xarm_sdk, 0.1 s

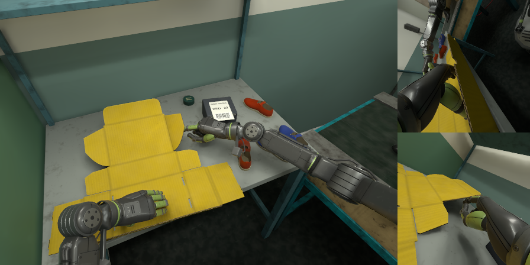R 672 -57 32, 39 45 -81, 63 51 59, 0, tips 33 78 95, 28 110 122, 6 40 64, -10 38 59, -22 37 55. L 491 191 15, 41 -10 -91, 17 99 -3, 96, tips 15 13 122, 21 -104 125, 4 -106 125, -13 -107 122, -28 -104 102. Base. Camera 150 196 657, 63 -33 -71, -46 -89 1
right.set_servo_cartesian([672.3, -57.2, 32.3, 143.9, -4.9, 132.3])
right.set_gripper_position(0)
right.move_thumb(33.0, 77.9, 94.7)
right.move_index(28.4, 109.6, 121.7)
right.move_middle(5.7, 39.8, 63.6)
right.move_ring(-9.7, 37.8, 59.1)
right.move_little(-22.0, 37.4, 54.7)
left.set_servo_cartesian([491.4, 191.2, 14.9, -178.0, 24.6, 171.3])
left.set_gripper_position(850)
left.move_thumb(14.6, 13.4, 121.7)
left.move_index(21.2, -103.9, 124.6)
left.move_middle(3.8, -106.4, 125.2)
left.move_ring(-12.5, -106.9, 121.5)
left.move_little(-28.1, -104.4, 102.2)
base.move(0.0, 0.0, 0.0)

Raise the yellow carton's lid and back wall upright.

right.set_servo_cartesian([662.1, -50.6, 60.1, 144.7, -7.6, 138.7])
right.move_thumb(33.0, 78.0, 94.8)
right.move_index(28.6, 110.4, 121.4)
right.move_middle(5.6, 39.8, 63.5)
right.move_ring(-9.6, 37.1, 59.7)
right.move_little(-21.5, 36.9, 55.1)
left.set_servo_cartesian([489.3, 192.2, 0.7, -178.8, 23.6, 170.2])
left.set_gripper_position(783)
left.move_thumb(18.7, 8.0, 122.6)
left.move_index(26.2, -90.9, 127.6)
left.move_middle(3.9, -106.9, 125.3)
base.move(0.2, 0.0, 0.0)
